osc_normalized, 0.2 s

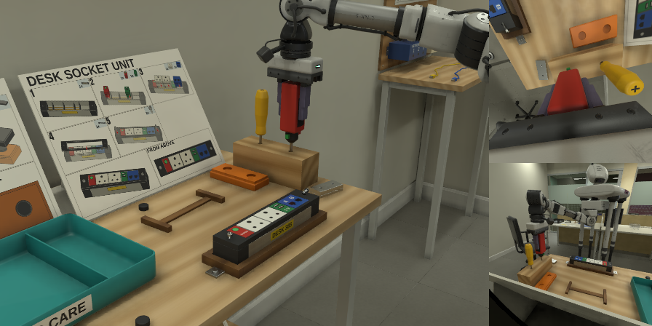R 833 56 960, 1 0 -100, 94 35 1, 42. Base. Camera -115 748 1281, 80 -48 -35, -51 -86 1

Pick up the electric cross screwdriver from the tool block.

[0.000, 0.000, 0.000, 0.000, 0.000, 0.000, 0.40, 0.000, 0.000, 0.000]
